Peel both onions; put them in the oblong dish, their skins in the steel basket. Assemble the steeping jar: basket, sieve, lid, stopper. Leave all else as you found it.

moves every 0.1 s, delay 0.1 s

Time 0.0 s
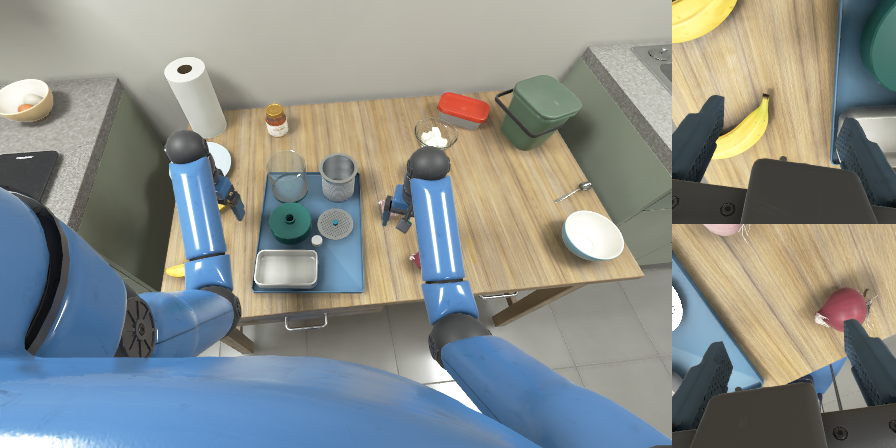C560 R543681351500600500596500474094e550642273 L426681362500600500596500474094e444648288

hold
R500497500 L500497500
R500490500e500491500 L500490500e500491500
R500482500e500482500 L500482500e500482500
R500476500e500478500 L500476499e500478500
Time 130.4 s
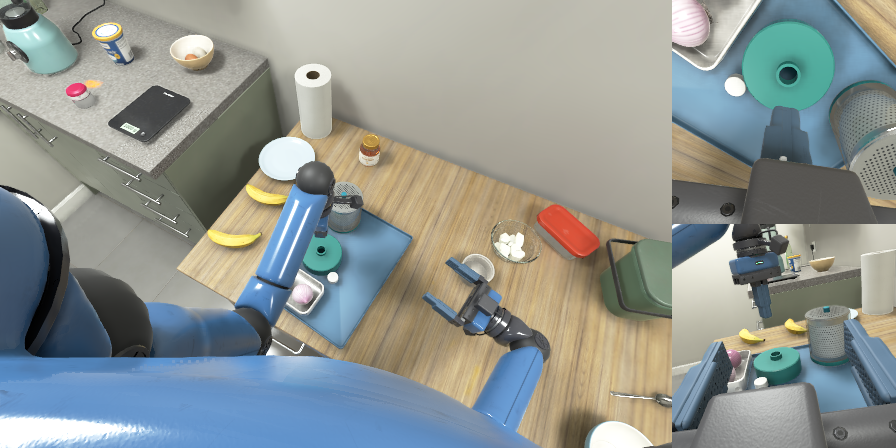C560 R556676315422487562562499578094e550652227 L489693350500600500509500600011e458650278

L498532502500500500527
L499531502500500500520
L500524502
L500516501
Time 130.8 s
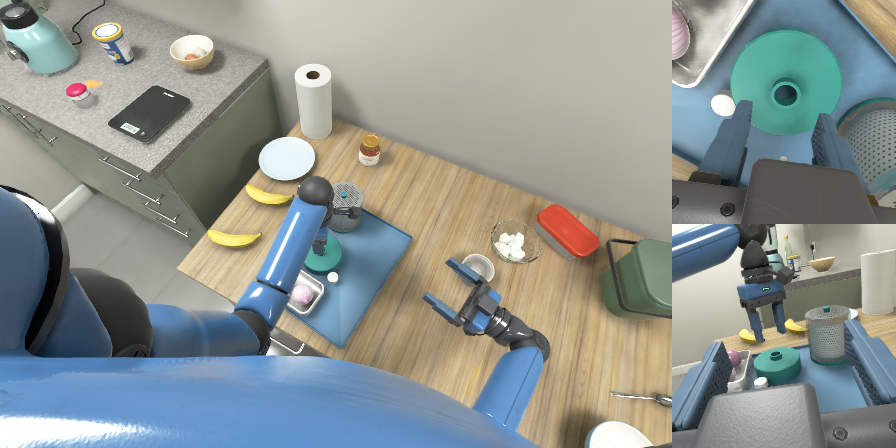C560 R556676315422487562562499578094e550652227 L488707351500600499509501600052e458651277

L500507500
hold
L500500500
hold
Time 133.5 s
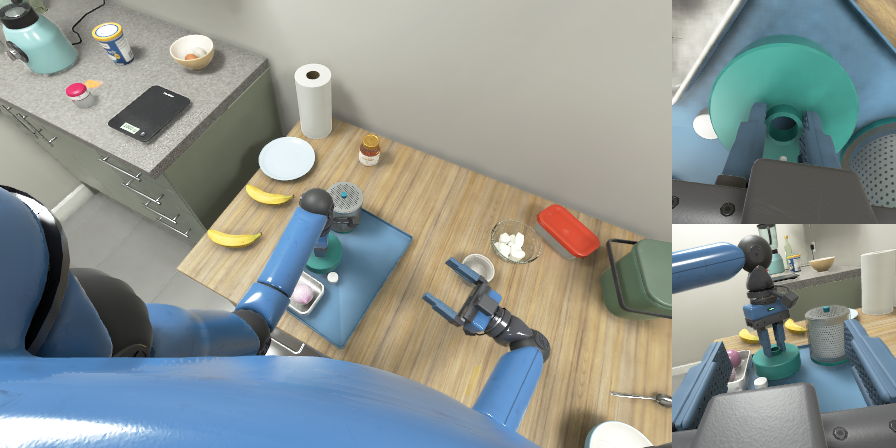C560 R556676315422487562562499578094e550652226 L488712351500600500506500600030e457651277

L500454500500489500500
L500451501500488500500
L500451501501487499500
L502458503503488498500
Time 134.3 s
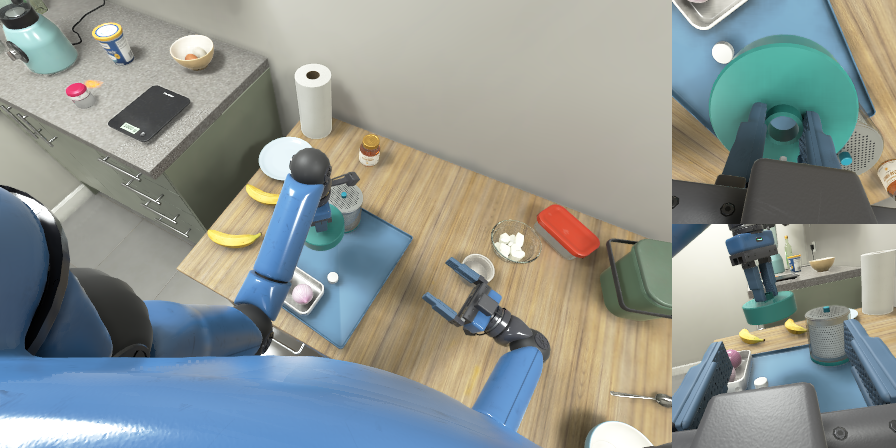C560 R556676315422487562562499578094e550652227 L490678354504599509474492596030e459650281

L514479527504487496500
L518484537500485498500
L521492541495486500500
L521498542491487502500
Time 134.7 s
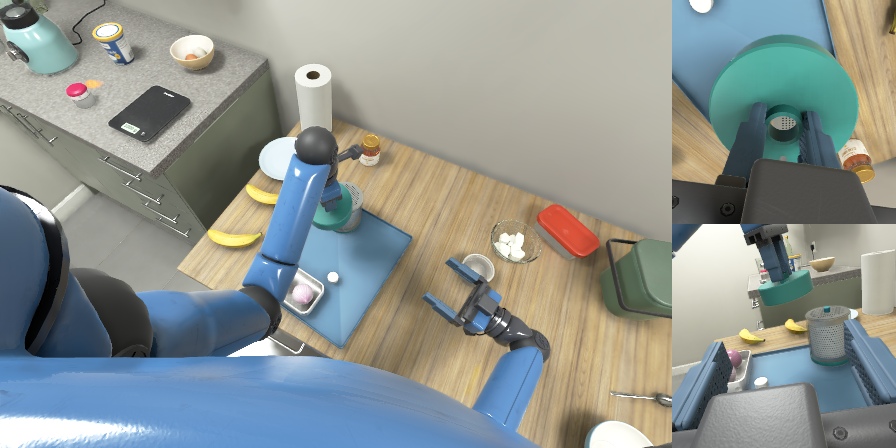C560 R556676315422487562562499578094e550652227 L496670367506599513455491589030e466644296

L521501541490487504500
L516509533492487503500
L510522519496488501500
L504527507500491500500
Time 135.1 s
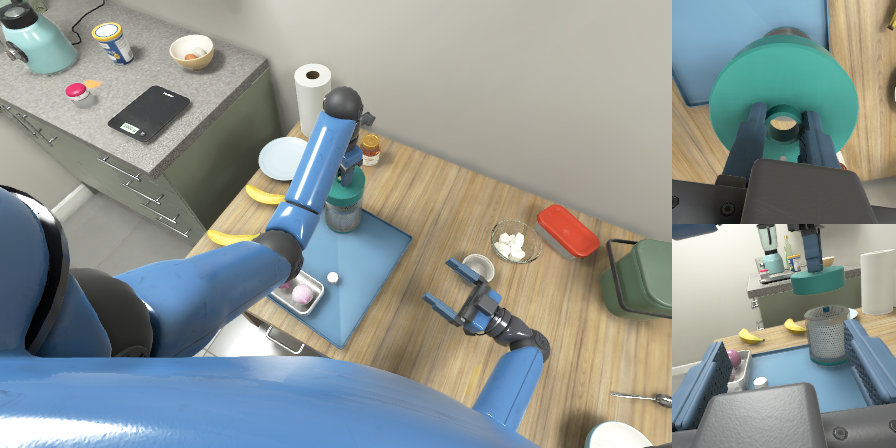C560 R556676315422487562562499578094e549652226 L504673383500600500438500579030e473632312

L501521501501495500500
L499513499
L499506499500499500500
hold
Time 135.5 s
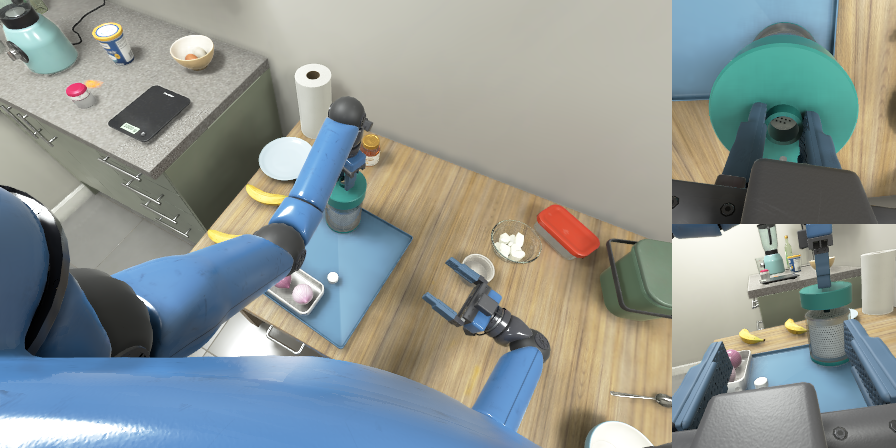C560 R556676315422487562562499578094e550652227 L505681384500600500433500574030e473633312

hold
hold
L501505499
L501510499
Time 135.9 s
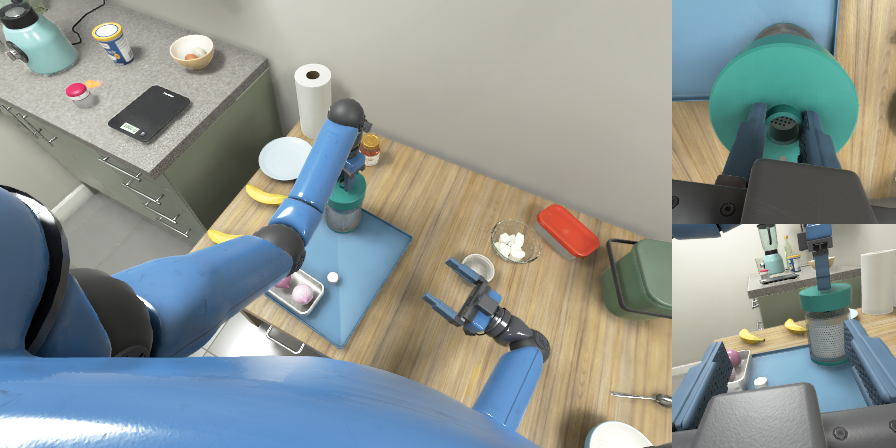C560 R556676315422487562562499578094e550652226 L505682384500600500433500574030e473633311

L500513499
L500514500
L500514500
L500512500
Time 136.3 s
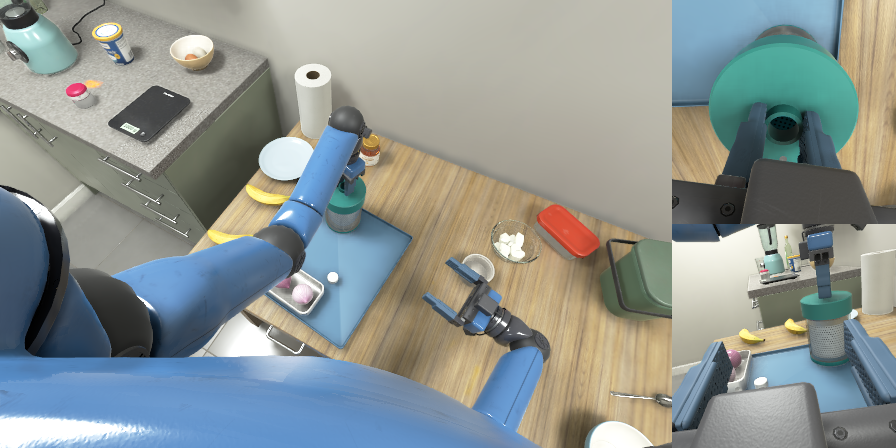C560 R556676315422487562562499578094e550652227 L505688384500600500433500574030e473633311

L500507499
hold
hold
hold
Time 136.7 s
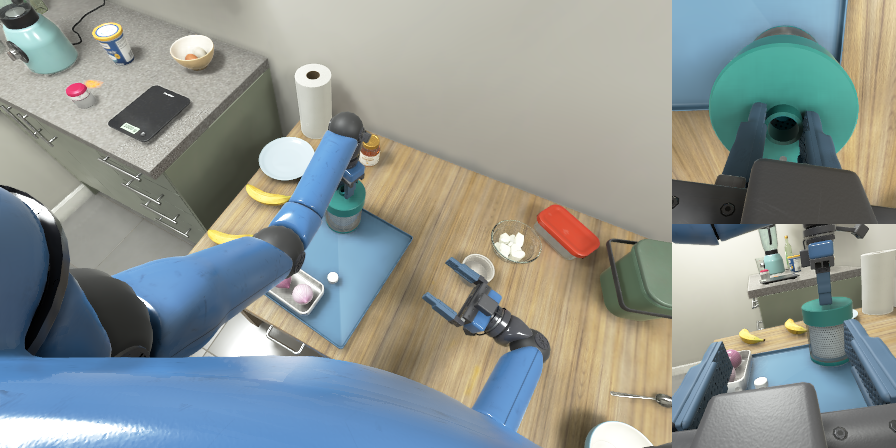C560 R556676315422487562562499578094e550652227 L505690384500600500433500574030e473633311

R498502503499500499500 L500504500
R495504507498501498500 L500506500500502500500
R493505510498502498500 L500507499501512500500
R492507511497502498500 L500507499501525500500
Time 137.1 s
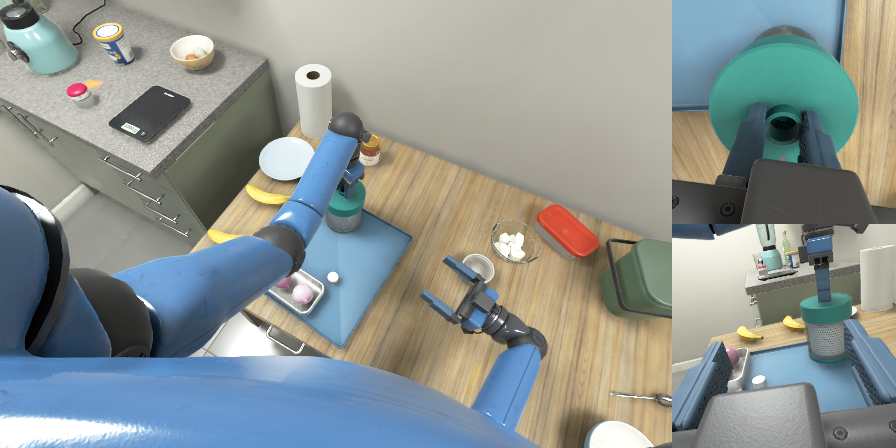C560 R554677318423489563563499577094e550652227 L505690385500600500438500578030e473633312

R490510515496502497500 L500507500500538500500
R488511518496502496500 L500507500500547500500
R486512519495502495500 L500507499500552500500
R486512520494503495500 L500507499500553500500
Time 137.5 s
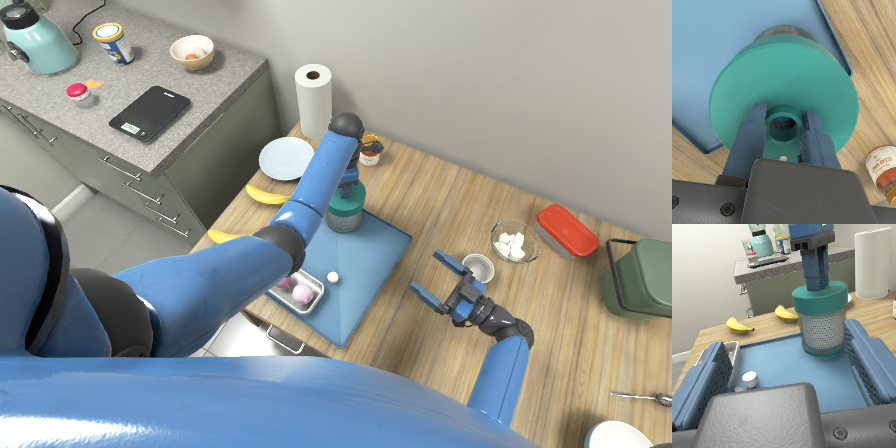C560 R549682325424498565565500576094e551652227 L505690385500600500498500600030e473633312

R485513522494503495500 L500507499500553500500
R484514522494503495500 L500507499500552500500
R484514522494504494500 L500507499500552500500
R485514521494504494500 L500507499500553500500
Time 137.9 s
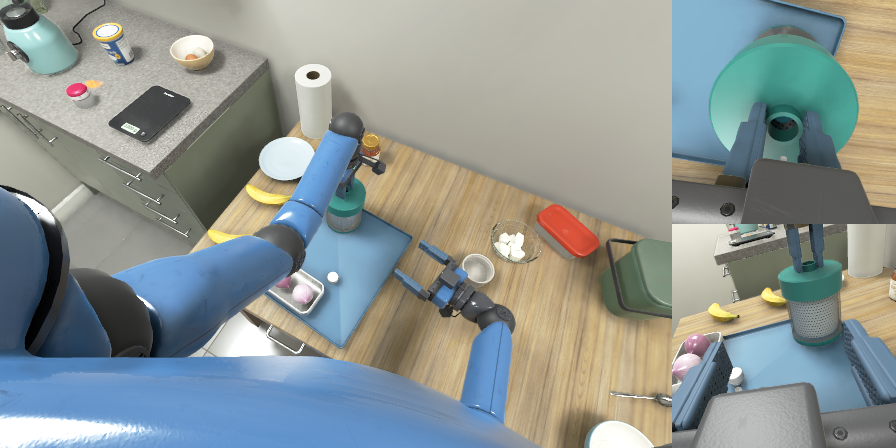C560 R542688334428510569569501572094e552653227 L505690384500600500569500572030e473633312

R485514521494503495500 L500507499500553500500
R485514522494503495500 L500507499500552500500
R485514522494503494500 L500507499500552500500
R484514522494503494500 L499507499500553500500
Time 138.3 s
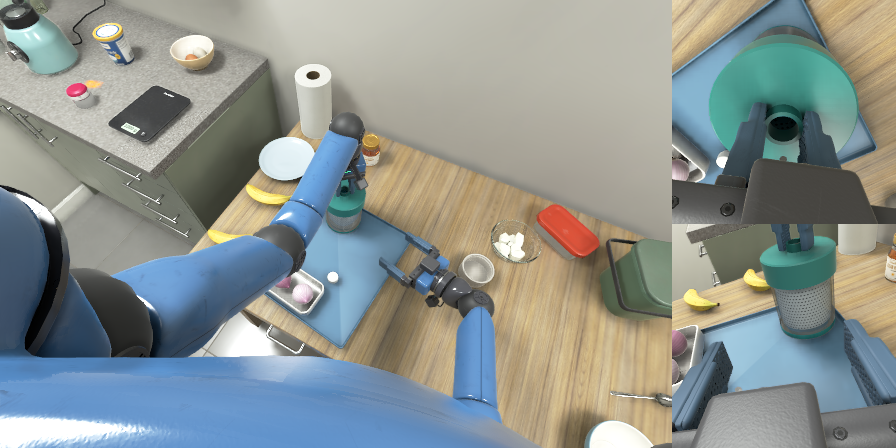C560 R535694344433521571573502569094e554653231 L505691384500600500600500503030e473633312

R484514522495503495500 L499507499500553500500
R485514521495503495500 L499507499500552500500
R485514521494503494500 L499507499500553500500
R484513521494503494500 L499507499500553500500
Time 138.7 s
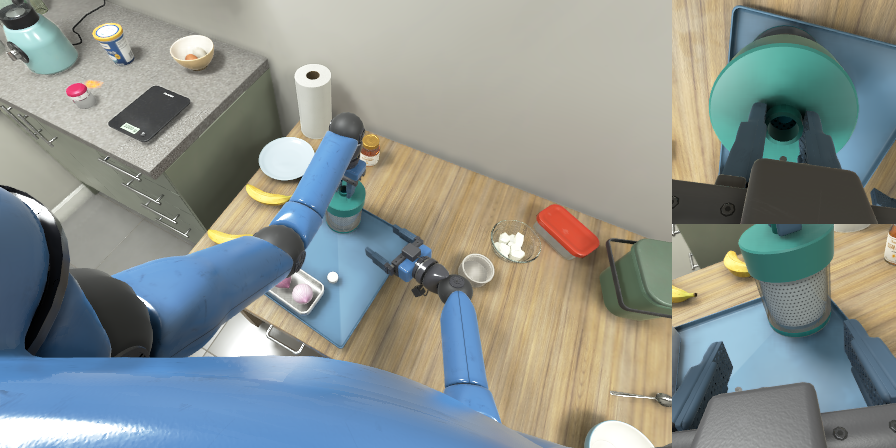C560 R528700353438532571576501565094e555653237 L505691384500600500572500431030e473633312

R484513522494503495500 L499507499500552500500
R485514522494503495500 L499507499500552500500
R486513521494503495500 L499507499500553500500
R486512520495503495500 L499507499500553500500
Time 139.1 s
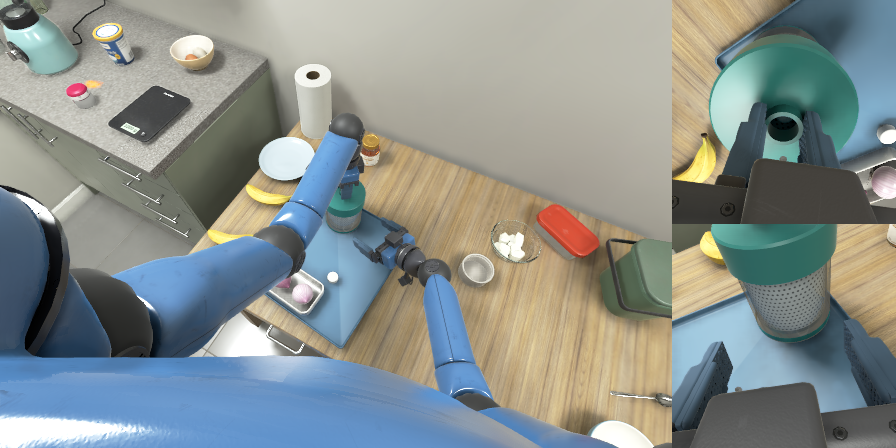C560 R521706363444543571579501562094e554651247 L505691384500600500503500400030e473633311

R486510519496503496500 L499507499500552500500
R487507518497502497500 L499507499500552500500
R488504516498501498500 L499507499500553500500
R490503514 L499507499500553500500
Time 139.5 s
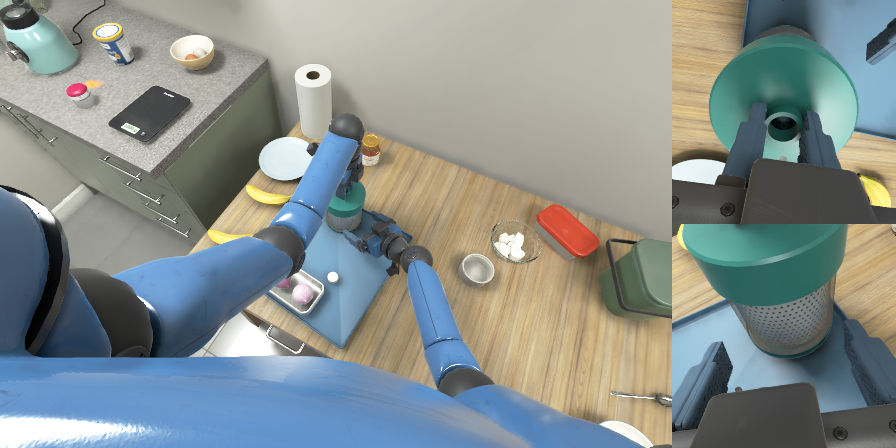C560 R515709370448549571581500559094e552649256 L505691384500600500431500427030e473633311

R492502512 L499507500500552500500
R493501511499500500500 L499507500500550500500
R494501509 L499507500500543500500
R495501508 L499506500500532500500
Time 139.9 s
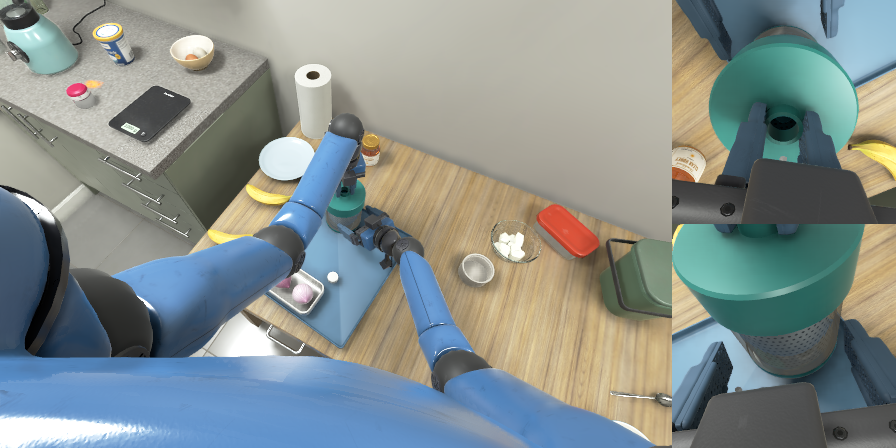C560 R512709375448549570581500559094e551648261 L505691384500600500400500490030e473633312

R497500505 L499503500500518500500
L499499500500507500510
hold
R500500500
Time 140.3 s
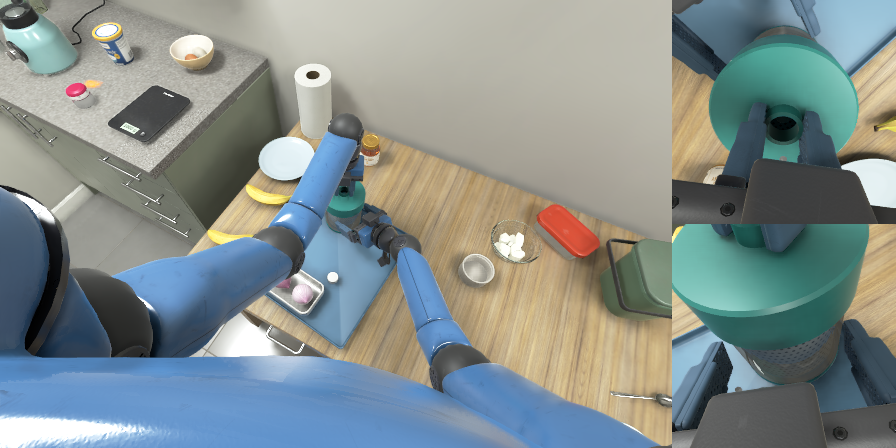C560 R511709375448549570581500559094e550647262 L505691384500600500400500506030e472634310

hold
hold
L500499500
L500499500500498500500
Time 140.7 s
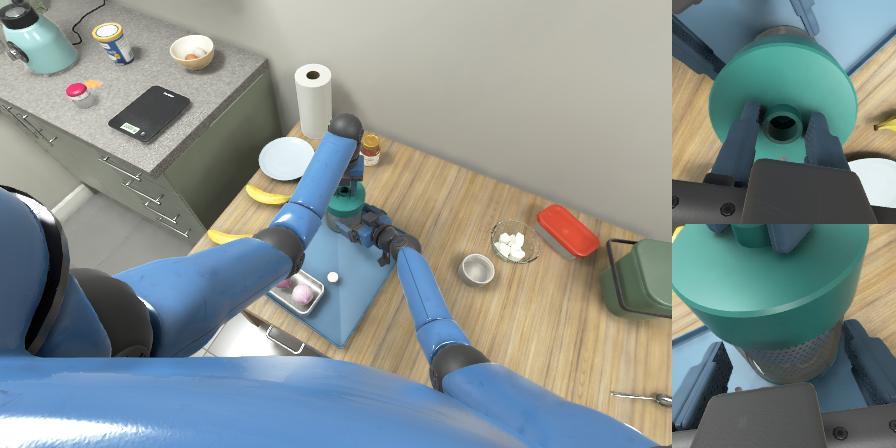C560 R511709376448549570581500559094e550647262 L505691384500600500400500506040e473634311

L501500500500488500500
L500500499500475500500
L500499499500461500500
L500500500500452500500
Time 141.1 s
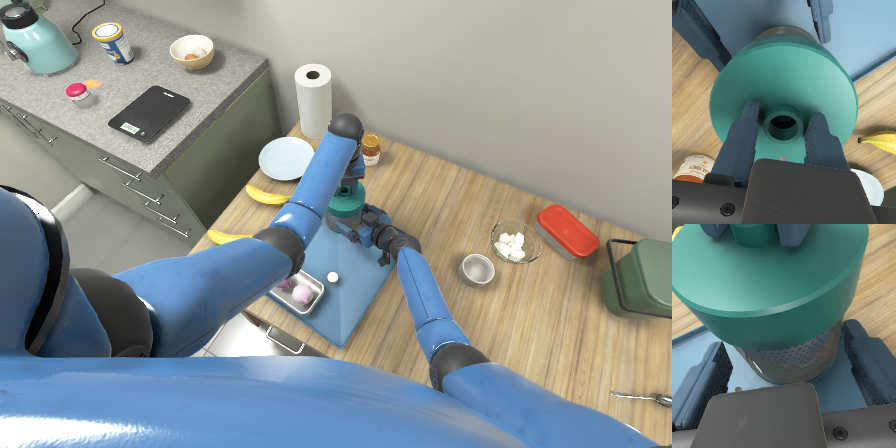C560 R511709376448549570581500559094e550647262 L505691384500600500404500471040e472634310

L500500500500448500500
L500500500500448500500
L500500500500456500500
L500500499500468500500
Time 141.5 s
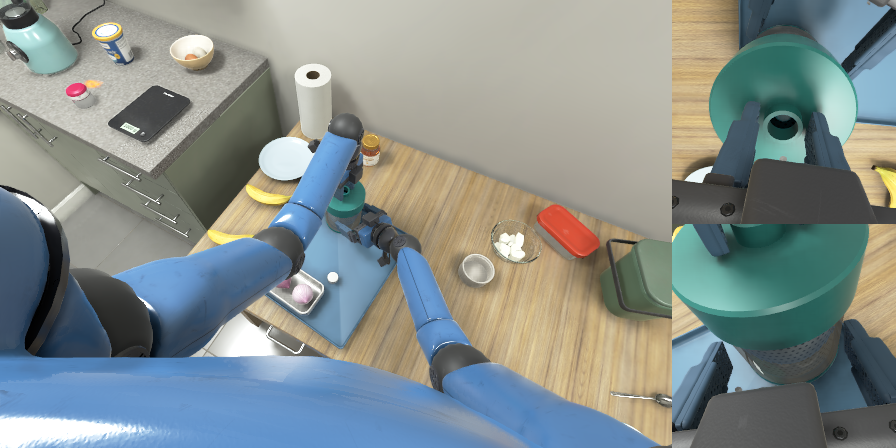C560 R511709376448549570581500559094e550647262 L505691384500600500449500414040e473634310

L500499499500483500500
hold
L500500500500499500500
L500500500500500500460
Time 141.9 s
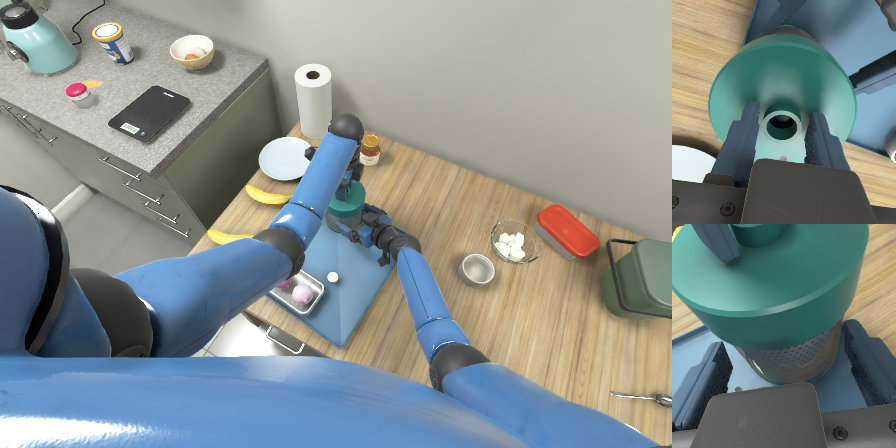C560 R511709376448549570581500559094e550647262 L505691384500600500463500407040e473634310

hold
hold
hold
hold
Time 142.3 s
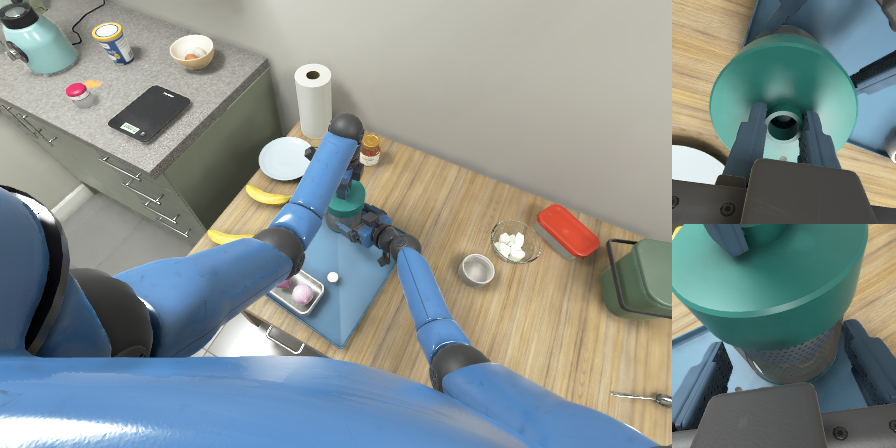C560 R511709375448549570581500559094e550647262 L505691384500600500463500407029e473634310

R498500502 L501504498
R496500504 L501508497
R496500506 L502512496
R495500507 L503516495
R493500508 L504520494
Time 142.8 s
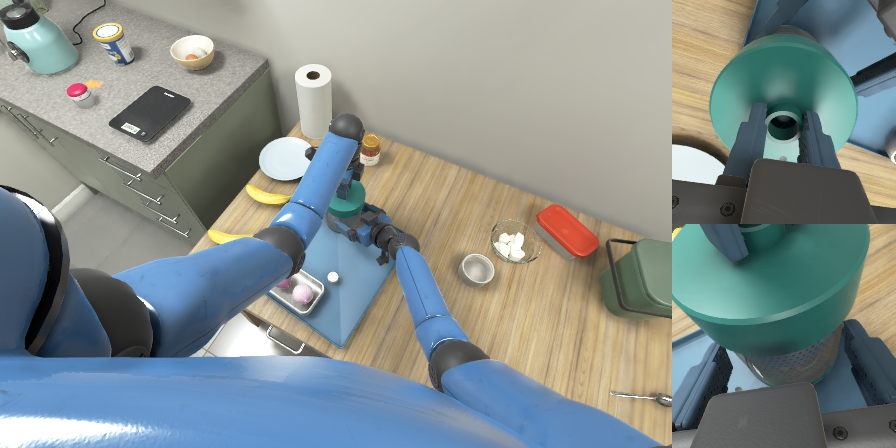C560 R511710378449550570581500558094e550646265 L505691385500600501463501407029e473633312

R492500510 L505523493499502500500
L505523493498507499500
R492499510 L505523492497514499500
L505523492497521499500
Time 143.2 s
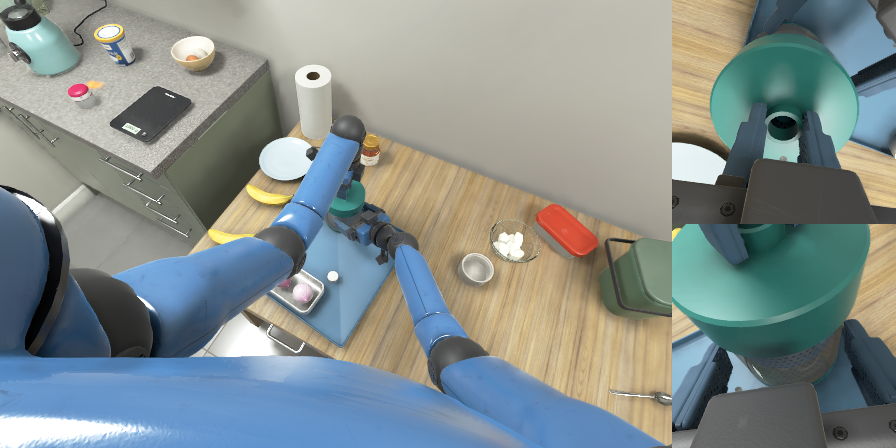C560 R510710379450550571581500558094e550646267 L505691386499600503458502409029e473634313

L505523492496526499500
L505523492496528499500
L505523492496528499500
L505523493496529498500
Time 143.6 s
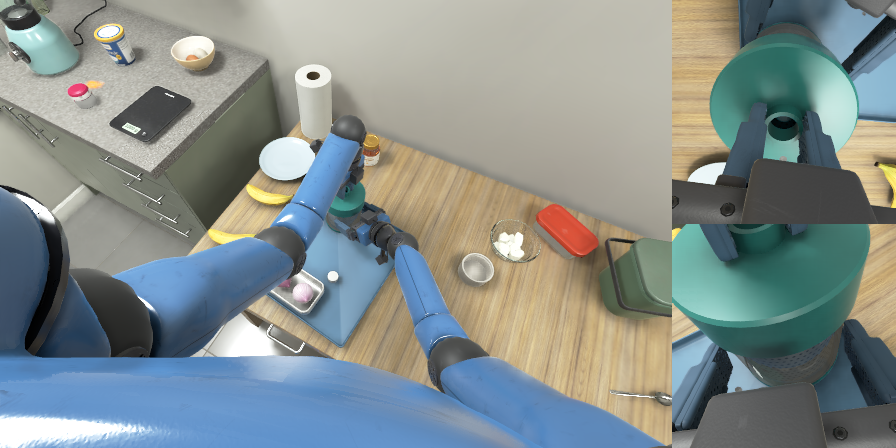C560 R510710379450550571582500558094e550646267 L505691386498600503428501430030e473634313

L505523493496530498500
L505522493497530498500
L504522493497531498500
L504521494496531498500
